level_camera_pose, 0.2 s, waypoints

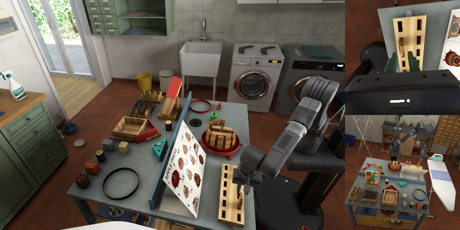R 281 812 517, 1 100 1, -97 1 25, 26. Base. Camera 979, -2 59 81, 100 4 0
R570703379501600501403501525026 B500500500

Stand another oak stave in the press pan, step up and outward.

R570706380501600500403500526026
